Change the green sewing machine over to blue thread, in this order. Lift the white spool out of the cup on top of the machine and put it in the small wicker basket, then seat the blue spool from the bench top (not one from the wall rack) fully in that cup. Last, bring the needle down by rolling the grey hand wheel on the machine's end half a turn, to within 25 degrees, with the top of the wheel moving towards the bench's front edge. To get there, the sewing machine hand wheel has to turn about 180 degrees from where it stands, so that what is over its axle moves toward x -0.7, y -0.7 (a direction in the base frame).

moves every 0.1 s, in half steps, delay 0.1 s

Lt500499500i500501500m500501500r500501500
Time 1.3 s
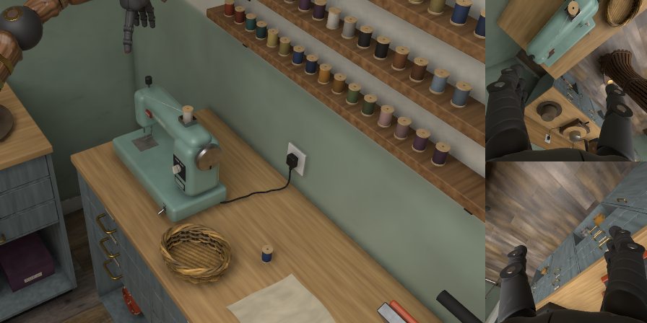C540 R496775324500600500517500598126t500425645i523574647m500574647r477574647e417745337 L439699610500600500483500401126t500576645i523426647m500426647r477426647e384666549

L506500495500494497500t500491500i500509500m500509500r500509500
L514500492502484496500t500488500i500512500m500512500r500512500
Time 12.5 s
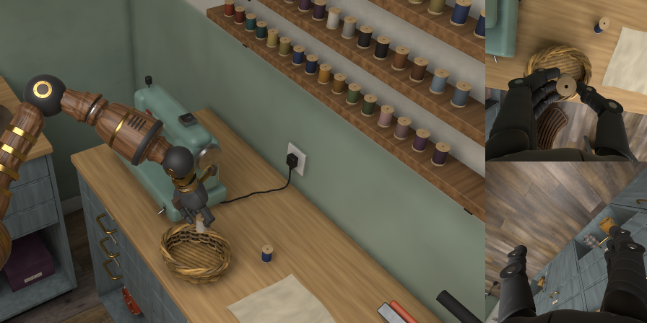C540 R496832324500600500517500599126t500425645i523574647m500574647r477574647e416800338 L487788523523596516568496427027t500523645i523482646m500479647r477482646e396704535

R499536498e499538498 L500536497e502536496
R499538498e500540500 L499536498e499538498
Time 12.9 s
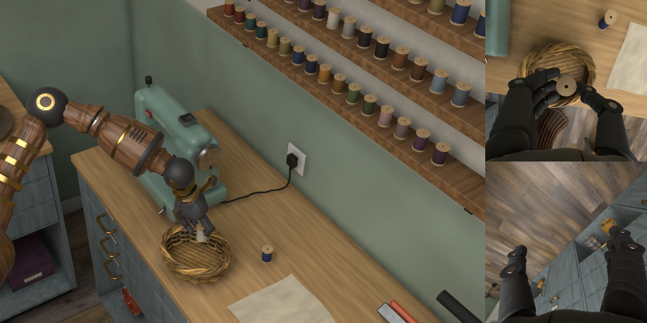C540 R497840323500600500517500598126t500425645i523574647m500574647r477574647e416808337 L488797523523596516568496427027t500523645i523482646m500479647r477482646e397712535

R500520500e503530500 L500520500e498530497
R498506501 L497506502
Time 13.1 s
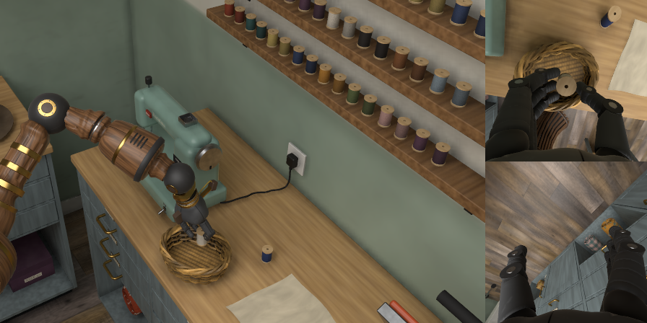C540 R497843324500600500517500599126t500425645i523574647m500574647r477574647e416812338 L488800523522596516569496427027t500523645i523482646m500479647r477482646e396715535

L496498501
L500500497
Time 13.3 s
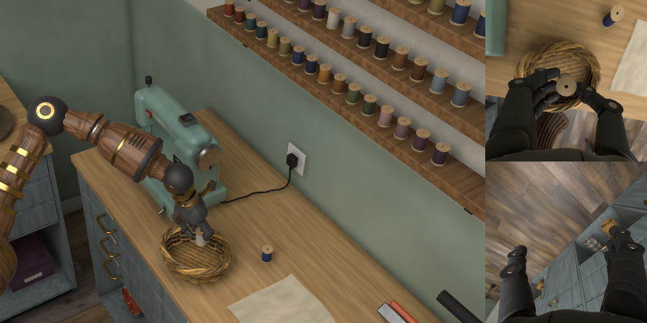C540 R497842324500600500517500599126t500425645i523574647m500574647r477574647e417812338 L487799524523596516569496427027t500523645i523482646m500479647r477482646e395716535

R499502498 L505502496
hold
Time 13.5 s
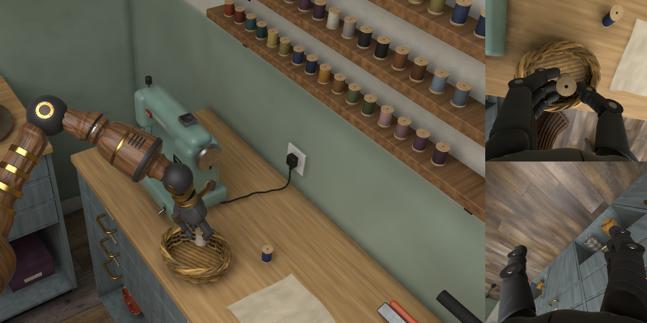C540 R497843323500600500517500598126t500425645i523574647m500574647r477574647e417812337 L487799523523596516568496427027t500523645i523482646m500479647r477482646e396715535

L500506500
L497524500
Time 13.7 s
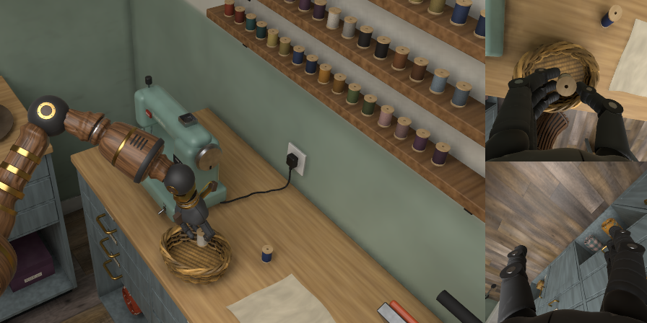C540 R497843323500600500517500598126t500425645i523574647m500574647r477574647e417812337 L488800523523596516568496427027t500523645i523482646m500479647r477482646e396715534

L497544500
R500500500 L500564500502500499500
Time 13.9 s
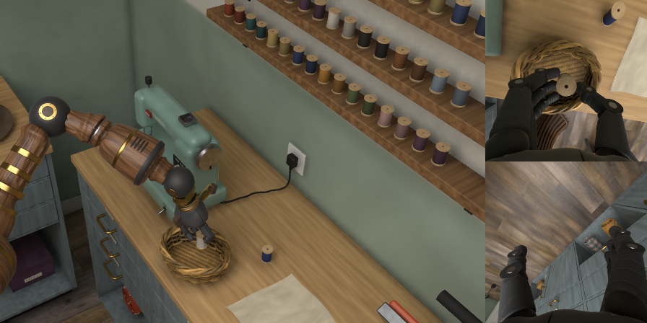C540 R496843323500600500517500598126t500425645i523574647m500574647r477574647e417812337 L488805523523596516568496427027t500523645i523482646m500479647r477482646e398717535

R501500502 L498572501
L498564501
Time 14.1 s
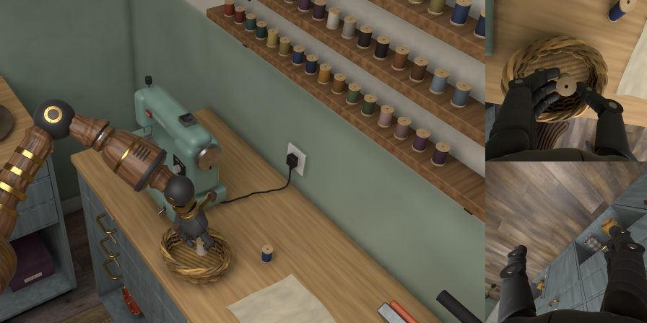C540 R497843323500600500517500599126t500425645i523574647m500574647r477574647e417812337 L488813523523596517568497427027t500523645i523482646m500479647r477482646e400720536

L497550500
L497532500
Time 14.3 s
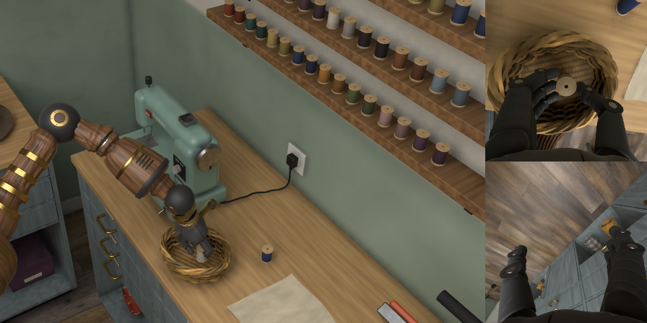C540 R497843324500600500517500599126t500425645i523574647m500574647r477574647e417812338 L488819523523596517569497427027t500523645i523482646m500479647r477482646e402722536

R499500498 L500518500
L500508500
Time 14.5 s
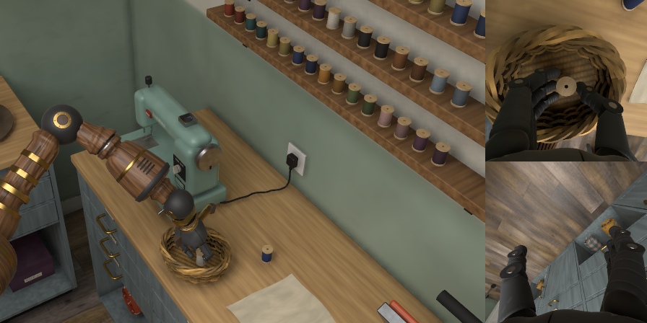C540 R497843324500600500517500599126t500425645i523574647m500574647r477574647e417812338 L488821523523596517568497427026t500523645i523482646m500479647r477482646e403723536

hold
L497500500
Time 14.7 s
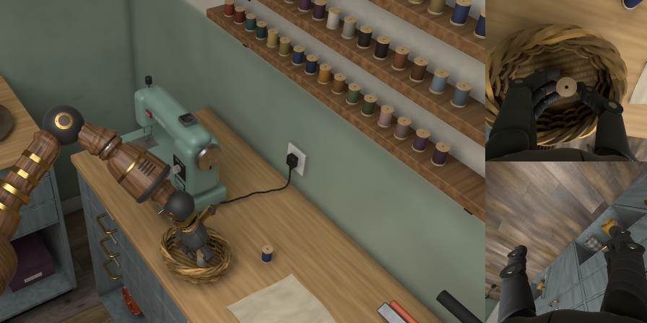C540 R496843323500600500517500598126t500425645i523574647m500574647r477574647e416812337 L488821523523596517568496427026t500523645i523482646m500479647r477482646e403723536

hold
hold
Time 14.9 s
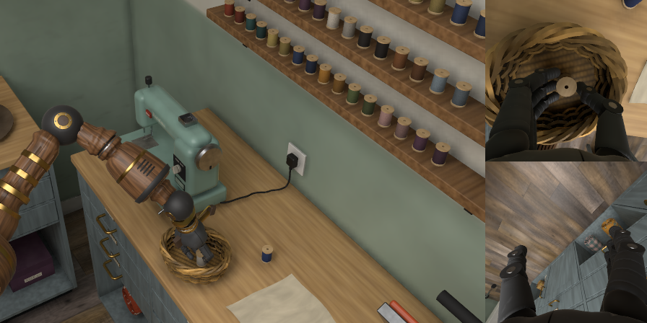C540 R496843323500600500517500598126t500425645i523574647m500574647r477574647e416812337 L488821523523596517568496427026t500523645i523482646m500479647r477482646e403723536

Lm500502499
L498500501500502500500t500499500m500501500
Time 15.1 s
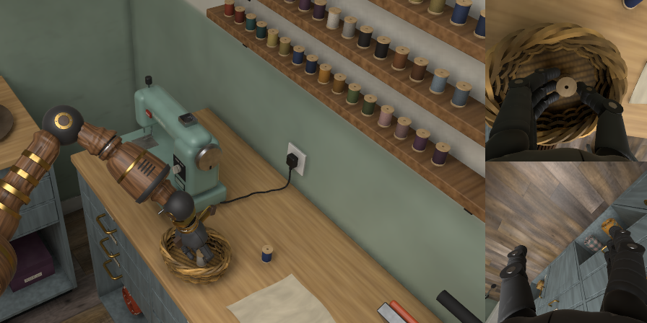C540 R497843323500600500517500599126t500425645i523574647m500574647r477574647e416812338 L488821523523596517568496427026t500523645i523482646m500479647r477482646e403723536

Lt500501500i500499500m500499500r500499500
L498500501500498500500t500503500i500497500m500497500r500497500
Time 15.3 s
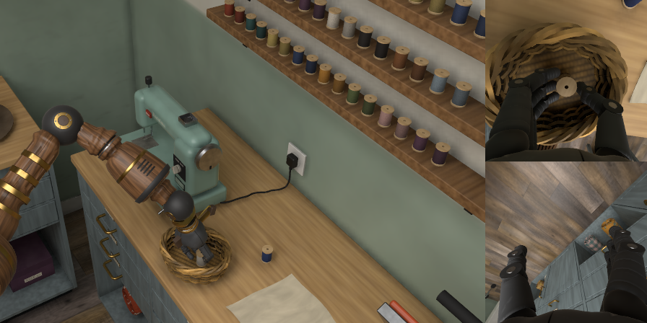C540 R497843324500600500517500599126t500425645i523574647m500574647r477574647e417812338 L487821523523596517568496427027t500523645i523482646m500478647r477482646e403723536

Lt500504500i500496500m500496500r500496500
R498500497 L502500499500500500500t500506500i500493500m500494500r500493500
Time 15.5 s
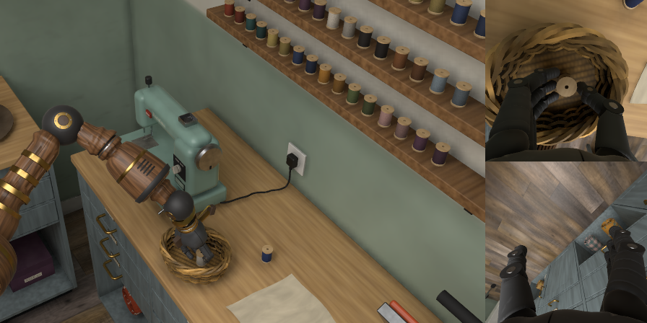C540 R497843324500600500517500599126t500425645i523574647m500574647r477574647e417812338 L487821523523596517569496427031t500525645i523480646m500476647r477480646e403723536

Lt500509500i500489501m500492500r500489501
Lt500507500
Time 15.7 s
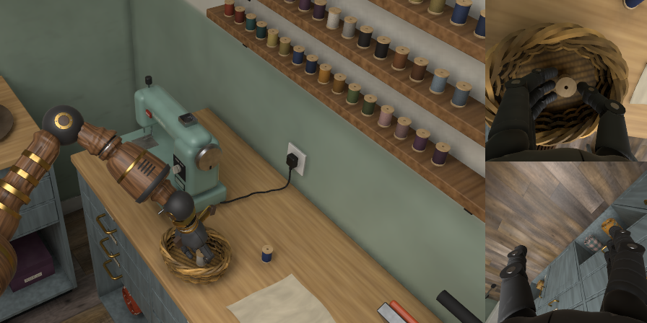C540 R497843323500600500517500599126t500425645i523574647m500574647r477574647e417812337 L488821523523596517568496427039t500529645i523475646m500473647r477475646e403723535

Li500493500r500493500
hold
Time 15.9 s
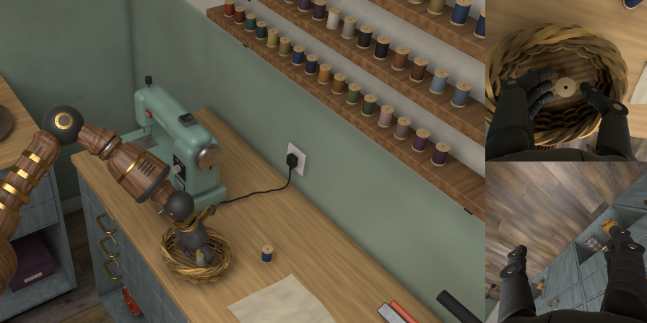C540 R497843323500600500517500599126t500425645i523574647m500574647r477574647e417812337 L488821523523596517568496427046t500533645i523470647m500469647r477470647e403723535

L500496500t500503500i500497500m500497500r500496500
L500480500t500511500i500489500m500489500r500489500
